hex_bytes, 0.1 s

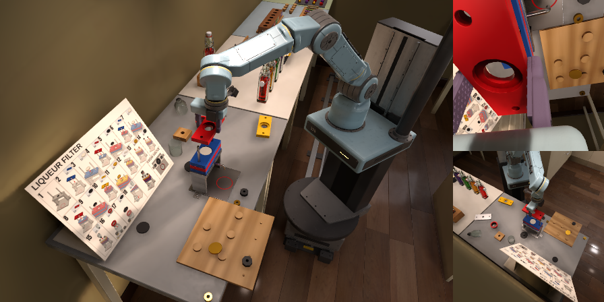R -22 597 728, 0 100 1, 93 0 -36, 55. Base. Camera 1689, 1 69 72, 100 -1 0

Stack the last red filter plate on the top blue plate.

7E57F58178008008005E2800800800
